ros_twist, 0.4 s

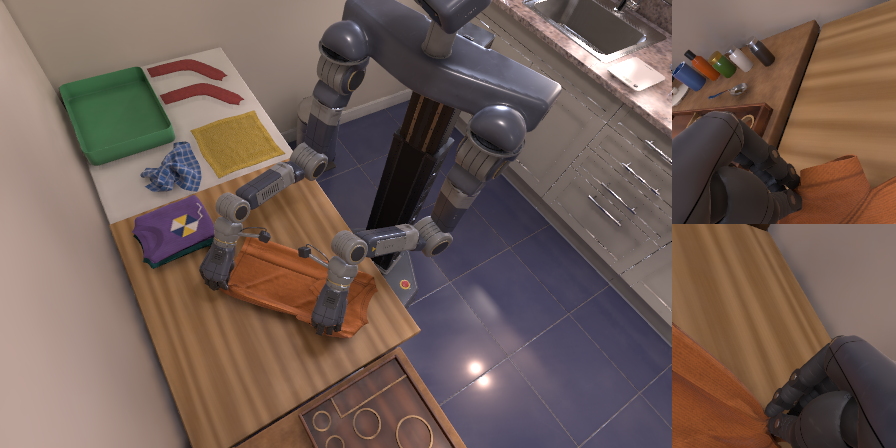R 595 -170 852, 8 3 -100, 93 35 8, 0, tips 13 42 124, 21 51 126, 2 49 126, -13 47 122, -27 49 109. L 524 115 906, 8 3 -100, -93 -35 -9, 0, tips 15 -41 125, 22 -52 126, 5 -51 126, -13 -47 122, -28 -49 109. Base. Camera 846 295 1945, -48 -27 -84, -62 78 10

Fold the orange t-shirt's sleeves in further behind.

right_twist: {linear: {x: -0.042, y: -0.016, z: 0.017}, angular: {x: 0.11, y: -0.27, z: 0.00}}
right_gripper: {position: 0.000}
right_thumb: {thumb_x: 0.000, thumb_y: 0.000, thumb_z: 0.000}
right_index: {index_x: 0.000, index_y: 0.000, index_z: 0.000}
right_middle: {middle_x: 0.000, middle_y: 0.000, middle_z: 0.000}
right_ring: {ring_x: 0.000, ring_y: 0.000, ring_z: 0.000}
right_little: {little_x: 0.000, little_y: 0.000, little_z: 0.000}
left_twist: {linear: {x: -0.096, y: -0.039, z: 0.035}, angular: {x: 0.11, y: -0.29, z: 0.00}}
left_gripper: {position: 0.000}
left_thumb: {thumb_x: 0.000, thumb_y: 0.000, thumb_z: 0.000}
left_index: {index_x: 0.000, index_y: 0.000, index_z: 0.000}
left_middle: {middle_x: 0.000, middle_y: 0.000, middle_z: 0.000}
left_ring: {ring_x: 0.000, ring_y: 0.000, ring_z: 0.000}
left_little: {little_x: 0.000, little_y: 0.000, little_z: 0.000}
cmd_vel: {linear: {x: 0.000, y: 0.000}, angular: {z: 0.000}}
